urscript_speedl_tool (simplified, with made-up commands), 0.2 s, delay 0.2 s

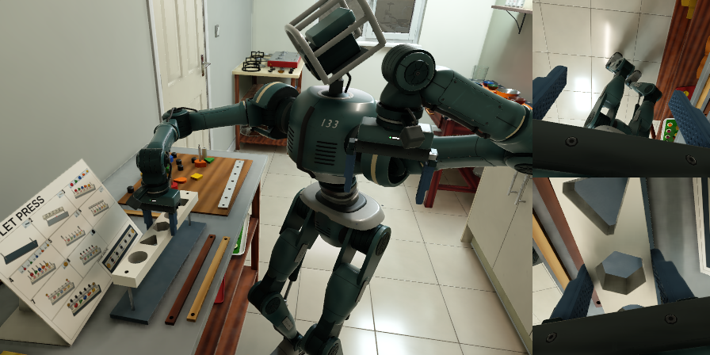R -272 609 841, 1 100 1, -98 0 20, 59. L 212 316 564, 0 100 0, -96 0 29, 110. Base. Camera 740, 1 47 88, 100 -3 0

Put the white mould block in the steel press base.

right: speedl(in_tool([0.001, 0.002, 0.005, 0.00, 0.00, 0.00]), a=5)
right: rq_move(142)
left: speedl(in_tool([0.000, 0.000, 0.000, 0.00, 0.00, 0.00]), a=5)
left: rq_move(0)
set_base([0.000, 0.000, 0.00])
